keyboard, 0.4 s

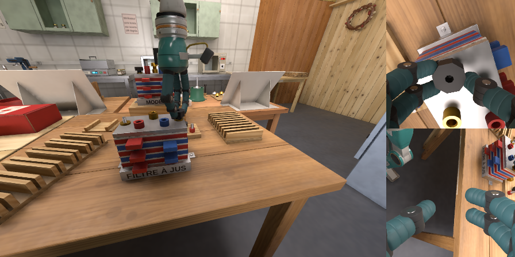R 285 -28 -29, -69 68 25, -28 -57 77, 30, tips 0 -24 145, 12 23 147, -12 23 146. L -40 102 308, 1 100 0, -24 0 -97, 22, tips 0 20 145, 12 -21 147, -12 -17 146. Base. Head 28 27. Camera 252, 0 45 89, 100 0 0

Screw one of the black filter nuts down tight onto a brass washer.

L> w1 e8 x14
